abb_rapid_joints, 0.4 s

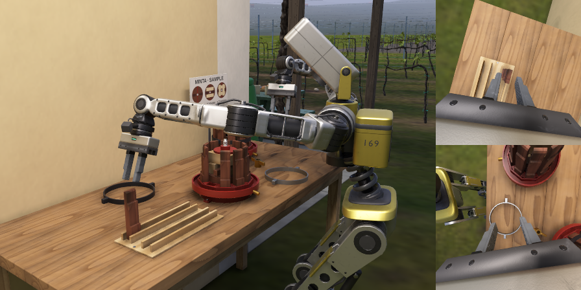R joints 138 68 -106 126 -50 87 150, 299 -195 272, 1 32 -95, 100 0 1, 48. L joints 109 47 -110 55 -99 91 -97, 560 498 197, 7 38 -92, 98 -20 -1, 30. Torso joints 351. Base. Camera -100 1476 598, 36 -90 -26, -93 -37 -1
T_ROB_R: MoveAbsJ [137.9,68.1,-106.1,126.2,-49.8,86.6,149.9], vmax, fine, tool0;
T_ROB_R: g_MoveTo 48.3;
T_ROB_L: MoveAbsJ [109.3,47.1,-110.0,54.6,-98.9,90.6,-96.9], vmax, fine, tool0;
T_ROB_L: g_MoveTo 30.0;
Set_torso [350.8];
Set_base [0.0,0.0,0.0];

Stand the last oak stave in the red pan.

T_ROB_L: MoveAbsJ [108.0,47.9,-110.3,54.6,-99.9,87.1,-100.4], vmax, fine, tool0;
